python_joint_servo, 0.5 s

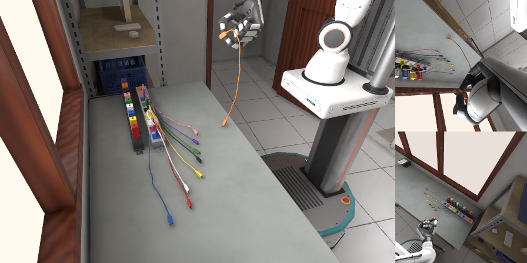R joints 46 -12 138 -91 -90 -48, 491 -75 347, 93 36 -6, -27 58 -76, 1, tips 25 49 155, 26 80 158, 9 64 89, -14 61 79, -31 60 72. Torso joints 566. Base. Camera 882 820 651, -25 -76 -61, -95 31 0
arm.servo_j([0.797, -0.211, 2.405, -1.584, -1.564, -0.846])
arm.gripper.move(0.001)
arm.move_thumb(0.025, 0.049, 0.155)
arm.move_index(0.026, 0.080, 0.158)
arm.move_middle(0.009, 0.064, 0.089)
arm.move_ring(-0.014, 0.061, 0.079)
arm.move_little(-0.031, 0.060, 0.072)
torso.move(0.566)
base.move(0.000, 0.000, 0.000)

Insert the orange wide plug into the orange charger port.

arm.servo_j([0.724, -0.261, 2.396, -1.569, -1.472, -0.740])
arm.gripper.move(0.000)
arm.move_thumb(0.026, 0.063, 0.148)
arm.move_index(0.028, 0.066, 0.150)
arm.move_middle(0.009, 0.064, 0.088)
arm.move_ring(-0.015, 0.061, 0.079)
